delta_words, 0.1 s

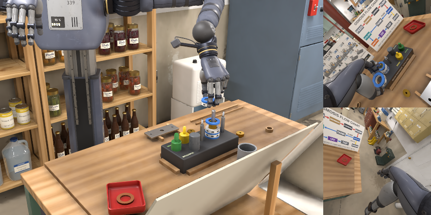R -340 221 991, 0 100 0, 4 0 -100, 96, tips 15 -12 123, 21 106 124, 4 106 125, -13 107 122, -28 104 102. L 151 449 1095, 0 100 0, -29 0 96, 36, tips 15 -20 124, 24 -71 126, 6 -70 125, -10 -41 57, -22 -41 52. Base. Camera 1445, 0 40 92, 100 0 0

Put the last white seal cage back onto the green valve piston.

R near 1t500500500 L right 5 up 23 near 45 cw 7 close 15t502476494i498513497m500511496r500499499l500499499 B500500500
